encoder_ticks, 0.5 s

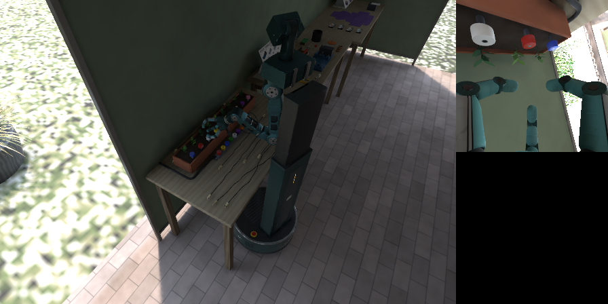R joints -37 -13 139 -12 -86 -58, 364 253 1034, 43 79 -44, -48 61 63, 52, tips 0 -34 139, 30 17 140, -30 17 140. Torso joints 761. Base. Camera -680 911 2154, 53 -43 -73, -63 -77 -1
1629,1900,3630,1910,1075,1388,52,0,-34,139,30,17,140,-30,17,140,761,0,0,2048

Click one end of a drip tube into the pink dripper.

1602,1902,3626,1894,1080,1324,49,0,-33,138,28,17,138,-27,16,138,761,0,0,2048
